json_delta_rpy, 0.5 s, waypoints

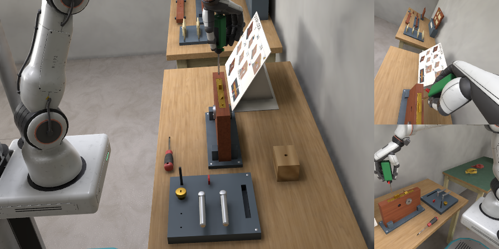R 565 428 371, -2 -4 -100, 50 86 -5, 35, tips 24 40 176, 29 97 179, 6 96 179, -17 89 173, -39 92 155. Base. Camera 504 -978 1021, -4 82 -57, 100 0 -8

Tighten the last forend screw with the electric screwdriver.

{"arm": {"position": {"x": -3.5, "y": -128.5, "z": -0.9}, "rotation": {"roll": 0.6, "pitch": -0.2, "yaw": -12.2}, "grip": 0.15, "thumb": {"thumb_x": 2.1, "thumb_y": 41.8, "thumb_z": -16.6}, "index": {"index_x": -0.7, "index_y": -27.0, "index_z": -8.3}, "middle": {"middle_x": 0.5, "middle_y": -14.0, "middle_z": -5.1}, "ring": {"ring_x": 0.0, "ring_y": 1.3, "ring_z": 0.0}, "little": {"little_x": 0.2, "little_y": 1.3, "little_z": 0.0}}, "base": {"forward": -0.1, "left": -0.5, "turn_left": 0.0}}
